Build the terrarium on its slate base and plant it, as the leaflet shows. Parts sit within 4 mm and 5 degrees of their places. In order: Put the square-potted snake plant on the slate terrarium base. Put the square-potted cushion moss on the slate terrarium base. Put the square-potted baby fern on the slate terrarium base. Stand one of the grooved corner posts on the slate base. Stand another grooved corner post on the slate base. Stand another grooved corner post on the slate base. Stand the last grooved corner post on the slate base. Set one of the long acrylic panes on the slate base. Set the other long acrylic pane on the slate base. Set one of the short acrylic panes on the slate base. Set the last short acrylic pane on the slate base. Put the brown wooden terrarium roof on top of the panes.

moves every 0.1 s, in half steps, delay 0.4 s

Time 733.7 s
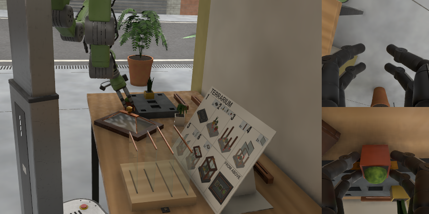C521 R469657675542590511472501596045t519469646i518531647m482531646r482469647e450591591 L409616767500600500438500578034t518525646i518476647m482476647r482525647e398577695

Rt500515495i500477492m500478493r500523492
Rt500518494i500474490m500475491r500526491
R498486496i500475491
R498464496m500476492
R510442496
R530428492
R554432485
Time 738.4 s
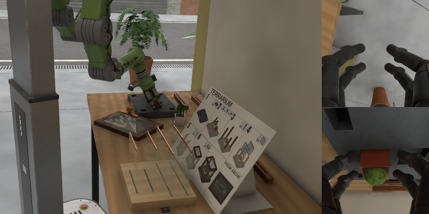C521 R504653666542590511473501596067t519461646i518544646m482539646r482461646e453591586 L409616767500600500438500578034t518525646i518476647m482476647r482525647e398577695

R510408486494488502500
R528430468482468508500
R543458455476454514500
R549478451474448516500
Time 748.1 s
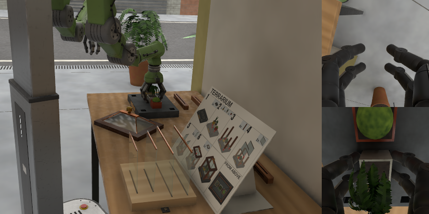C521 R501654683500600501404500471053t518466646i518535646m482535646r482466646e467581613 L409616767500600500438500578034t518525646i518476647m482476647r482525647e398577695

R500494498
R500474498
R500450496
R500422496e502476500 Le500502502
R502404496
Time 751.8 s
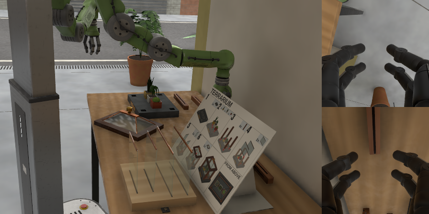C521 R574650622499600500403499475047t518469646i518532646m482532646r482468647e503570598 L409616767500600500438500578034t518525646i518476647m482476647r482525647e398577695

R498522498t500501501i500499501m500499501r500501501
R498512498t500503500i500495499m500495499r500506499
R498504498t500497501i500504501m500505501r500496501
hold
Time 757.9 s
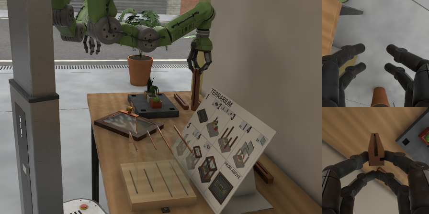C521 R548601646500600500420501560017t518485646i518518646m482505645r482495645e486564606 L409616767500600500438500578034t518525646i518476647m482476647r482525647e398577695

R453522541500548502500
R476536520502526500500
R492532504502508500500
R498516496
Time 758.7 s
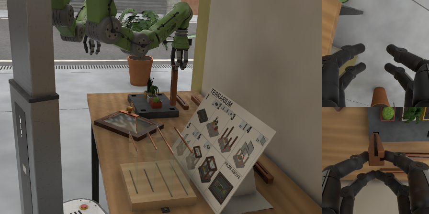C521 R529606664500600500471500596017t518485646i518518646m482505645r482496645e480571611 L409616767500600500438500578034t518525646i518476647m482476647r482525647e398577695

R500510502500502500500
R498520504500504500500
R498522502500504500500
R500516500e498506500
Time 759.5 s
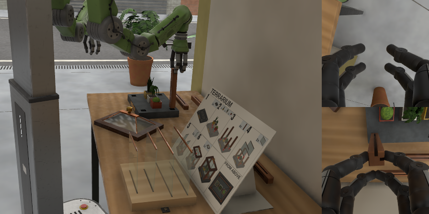C521 R529611664500600499473501596017t518485646i518518646m482505645r482496645e479574611 L409616767500600500438500578034t518525646i518476647m482476647r482525647e398577695

R500526492t501530482i499455470e498512492
R502524492504500500500i499455470
R502514494502500500500i499455470
Ri499455470
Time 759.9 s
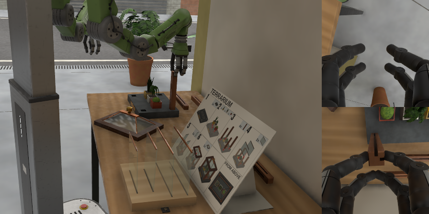C521 R529614664500600500473500596017t518485646i518518646m482505645r482496645e479575610 L409616767500600500438500578034t518525646i518476647m482476647r482525647e398577695

Ri499455470
Rt499530483i499455470
Rt500523488i499463480m500469479r500531479
Rt500508497i500486496m500488495r500512495
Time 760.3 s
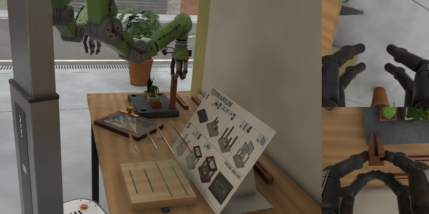C521 R530618663499600502473498596016t519485646i518518646m482505645r482496645e479577609 L409616767500600500438500578034t518525646i518476647m482476647r482525647e398577695

Rt501500500i500500501m500501500r500500501
R498504496t500499500i500501500r500499500
Rt500499499i500502499m500501499r500499499
Rt500498499i500501499m500501499r500498499
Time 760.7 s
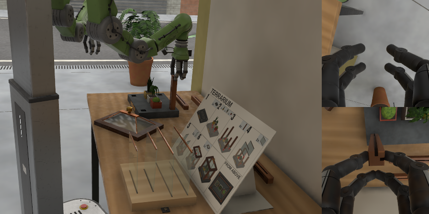C521 R530618663499600502473498596017t519485646i518518646m482505645r482495645e479577609 L409616767500600500438500578034t518525646i518476647m482476647r482525647e398577695

Rt500495500i500505500m500506500r500493500
Rt499487501i500511500m500517501r500483501
Rt499490501i500509500m500517501r500483501
Rt499495501i500504500r500487501
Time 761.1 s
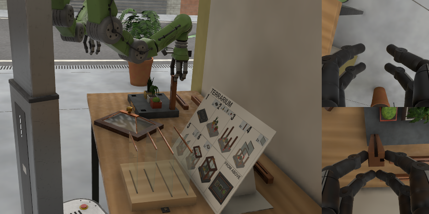C521 R530619663499600502473498596023t519482645i518521647m482508645r482493645e479577609 L409616767500600500438500578034t518525646i518476647m482476647r482525647e398577695

Rt500501500i500498500m500507500
Rr500497500
R500494498
R500476498r500499500
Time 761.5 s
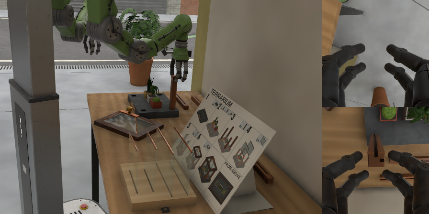C521 R530618663499600502473498596042t518471646i518529647m482523646r482477646e478577609 L409616767500600500438500578034t518525646i518476647m482476647r482525647e398577695

R502456494500502500500
R516444476494512498500e510460502 Le500502502
R533446454488522496500
R549464435482534494500
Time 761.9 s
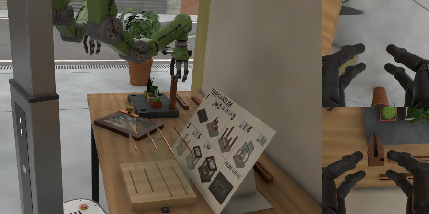C521 R530617663499600502473498596037t518473646i518527647m482526646r482474646e479576609 L409616767500600500438500578034t518525646i518476647m482476647r482525647e398577695

R559486421478542490500
R563498415478544488500
R565500415478544486500
R565500415478544482500
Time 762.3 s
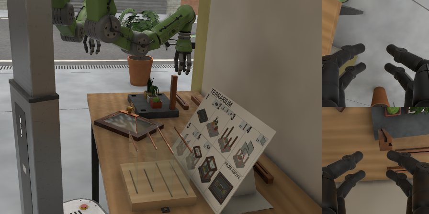C521 R536607656501600495488505599037t518473646i518526647m482526646r482474646e481568609 L409616767500600500438500578034t518525646i518476647m482476647r482525647e398577695

R563500415478542480500
R563500415480542478500
R563500415482542478500
R563500413482542476500
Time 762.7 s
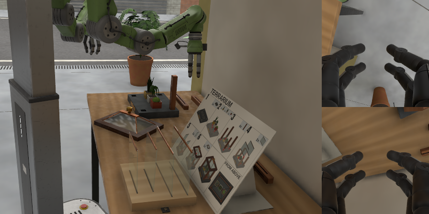C521 R550607638507597478520520596037t518473646i518526647m482526646r482474646e486567607 L409616767500600500438500578034t518525646i518476647m482476647r482525647e398577695

R563502415482540474500
R563502417482538472500
R557500425484534472500
R545500441486526476500
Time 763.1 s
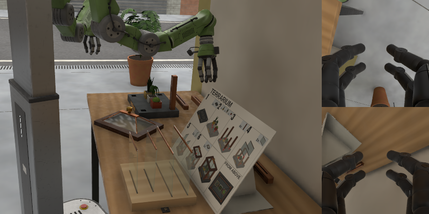C521 R563607620512592463551526582037t518473646i518526647m482526646r482474646e492569605 L409616767500600500438500578034t518525646i518476647m482476647r482525647e398577695

R531500456490518482500
R516500476496510490500
hold
R498498498500500498500
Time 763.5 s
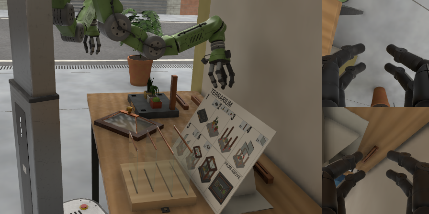C521 R575607605517585450574523563037t518473646i518526647m482526646r482474646e497570603 L409616767500600500438500578034t518525646i518476647m482476647r482525647e398577695

hold
B501500499
B505498489
B511494472
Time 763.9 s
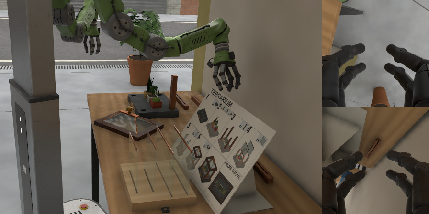C521 R578607602518583447578521560037t518473646i518526647m482526646r482474646e498571603 L409616767500600500438500578034t518525646i518476647m482476647r482525647e398577695

B516490458
R508506496 B517490456
B513492466
hold
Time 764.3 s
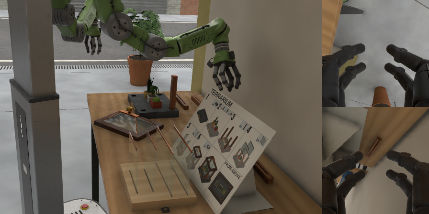C521 R578606597517583446580520557037t518473646i518526647m482526646r482474646e499571600 L415616768501600499440501580034t518525646i518476647m482476647r482525647e403577695

hold
hold
hold
hold
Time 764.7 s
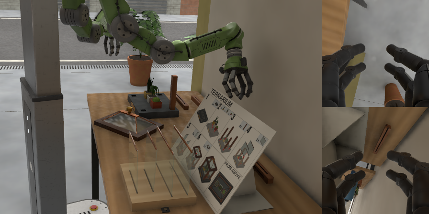C521 R586609580511583445584521549037t518473646i518526647m482526646r482474646e504571591 L440616766499600500448500586034t518525646i518476647m482476647r482525647e418577696

hold
hold
hold
hold
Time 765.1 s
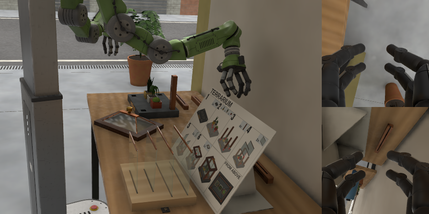C521 R582606581512583445585520549037t518473646i518526647m482526646r482474646e504571592 L436616766501600500448501585034t518525646i518476647m482476647r482525647e417577696

hold
hold
R498502500 L498502500
R502514500e504512502 L502514500e502514502
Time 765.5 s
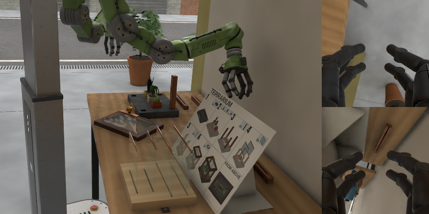C521 R584607581512583445584521549037t518473646i518526647m482526646r482474646e504571592 L438616766500600500448500585034t518525646i518476647m482476647r482525647e417577696

R502530498e502530502 L502528498e502530502
R500544498e500542500 L500542496e500544500
R498552498e500546500 L498550498e500548500
R496552498e500548500 L498554498e500550500
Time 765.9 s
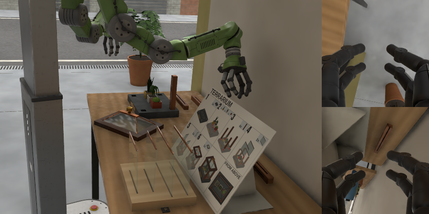C521 R583608581512583445585521549037t518473646i518526647m482526646r482474646e504572592 L437617766500600500448500585034t518525646i518476647m482476647r482525647e417578696

R496550498e502548500 L498550498e502550500
R498544498e502546500 L498544498e502546502
R500544498e502544500 L498542498e502546502
R500544498e502544500 L500544498e502546502
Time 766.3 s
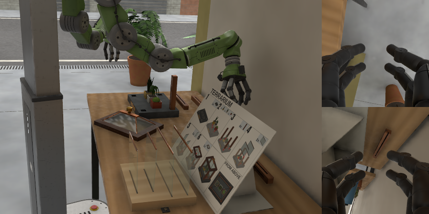C521 R583619581512583445584521549037t518473646i518526647m482526646r482474646e504581592 L437628766500600499448500585034t518525646i518476647m482476647r482525647e417588695

R498544498e502546500 L500542500e502544502
R498544498e502546500 L500544498e502544502
R498542498e502544502 L498542498e500546502
R498536498e504542502 L498536498e502542502
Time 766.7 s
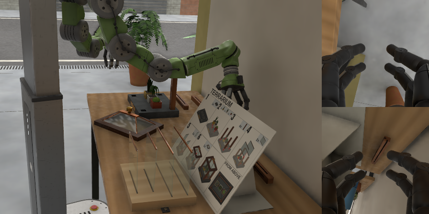C521 R584628581512583445584521549037t518473646i518526647m482526646r482474646e504591592 L437637766500600500448500585034t518525646i518476647m482476647r482525647e417598695

R498522498e504532502 L498522500e502530504
hold
L498500498
hold
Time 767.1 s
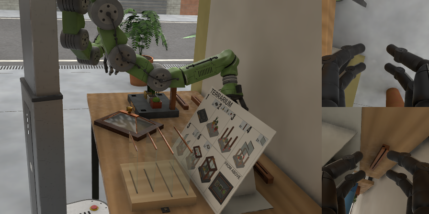C521 R583637581512583445584521549037t518473646i518526647m482526646r482474646e504600592 L437646766500600500448500585034t518525646i518476647m482476647r482525647e417607696

hold
hold
R510498482496508494500
R523494460492516486500
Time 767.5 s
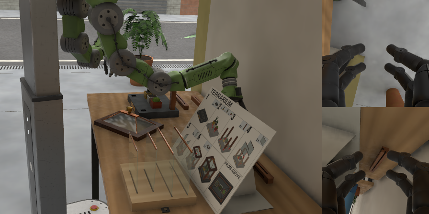C521 R583638581512583445584521549037t518473646i518526647m482526646r482474646e504602592 L437647766500600500448500585034t518525646i518476647m482476647r482525647e417609696

R537490436488524478500
R545488423484528472500
R549496419484528470500
R543508427486526472500
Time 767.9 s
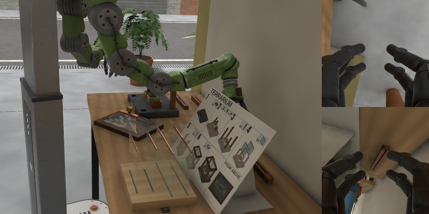C521 R586638577512581442588518544037t518473646i518526647m482526646r482474646e506602591 L437648766500600500448500585034t518525646i518476647m482476647r482525647e417609696

R527524452490516480500
R508534480
R498526496498500496500
hold
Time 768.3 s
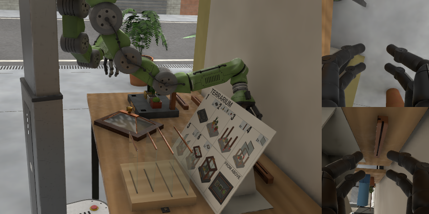C521 R596637562514572432597504524037t518473646i518526647m482526646r482474646e512600588 L437647766500600500448500585034t518525646i518476647m482476647r482525647e417609696

hold
R498500500
R500502500
R500516500
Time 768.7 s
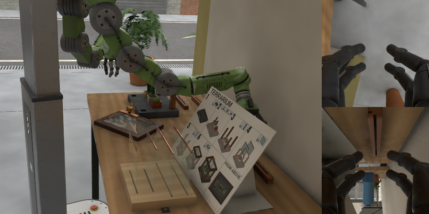C521 R597642559515570430598500521037t518473646i518526647m482526646r482474646e512601587 L437647766500600500448500585034t518525646i518476647m482476647r482525647e417609696

R500532500
R498550500
R500554502
R498552500
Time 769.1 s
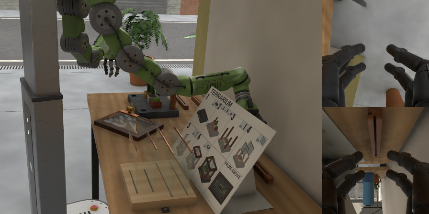C521 R597643559515570430598500521037t518473646i518526647m482526646r482474646e512601587 L437647766500600500448500585034t518525646i518476647m482476647r482525647e417609696

R498542500
R496532498
R498524500
hold
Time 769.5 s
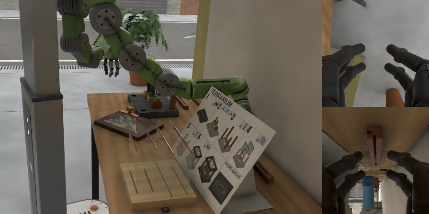C521 R597654560515569430598500521037t518473646i518526647m482526646r482474646e513601588 L437648766500600500448500585034t518525646i518476647m482476647r482525647e417609696

R498504500
R498500498
hold
R498498498
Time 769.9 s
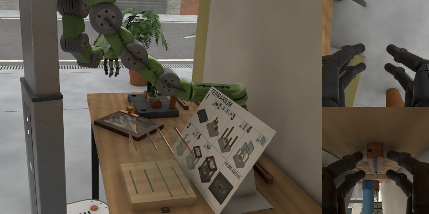C521 R597659560515569430598500521037t518473646i518526647m482526646r482474646e513601588 L437647766500600500448500585034t518525646i518476647m482476647r482525647e417609696

hold
Rt500504500i500495500m500496500r500504500
hold
Rt500504500i500495500m500496500r500504500
Rt500504500i500495500m500496500r500504500
Rt500504500i500495500m500496500r500504500
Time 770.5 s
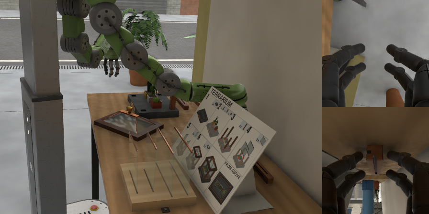C521 R597659560515570430598500521036t518474646i518526647m482526646r482474646e513601588 L437648766500600500448500585034t518525646i518476647m482476647r482525647e417609696

Rt500504500i500495500m500496500r500504500
Rt500504500i500495500m500496500r500504500
Rt500499500i500500499m500496500r500504500
Rt500499500i500500499m500496500r500504500
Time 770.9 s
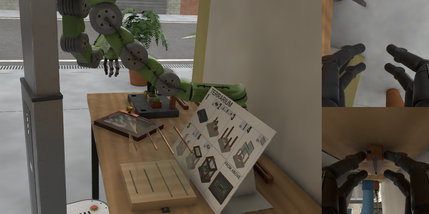C521 R597659560515570430598500521024t518479646i518520647m482521646r482479646e513601588 L437648766500600500448500585034t518525646i518476647m482476647r482525647e417609696

Rm500496500r500504500
Rm500496500r500504500
Rm500496500r500504500
Rm500496500r500504500
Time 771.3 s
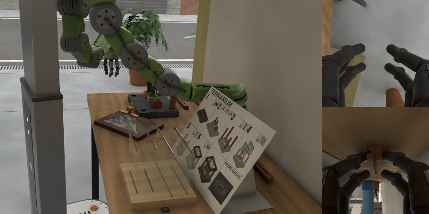C521 R597659560515570430598500521023t518480647i518519647m482516646r482484646e513601588 L437648766500600500448500585034t518525646i518476647m482476647r482525647e417609696

Rm500496500r500504500
Rm500496500r500504500
Rm500496500r500505500
Rm500496500r500505500
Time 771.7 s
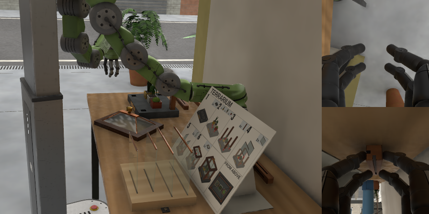C521 R597659560515570430598500521023t518480647i518519646m482512646r482488646e513601588 L437648766500600500448500585034t518525646i518476647m482476647r482525647e417609696

Rm500496500r500504500
Rt500503499i500497499m500497498r500503498
Rt500507498i500491497m500492496r500508496
R498486504
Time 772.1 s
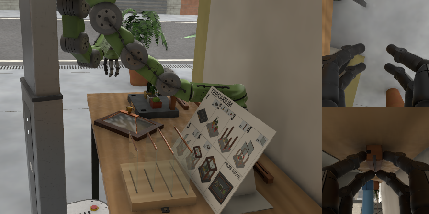C521 R597659560515570430598500521023t518480647i518519646m482508646r482493647e513601588 L437648766500600500448500585034t518525646i518476647m482476647r482525647e417609696

R496464512502500500500
R494436522i500492498
R490412532502500500500
R489396538502500502500
R489392540504500502500
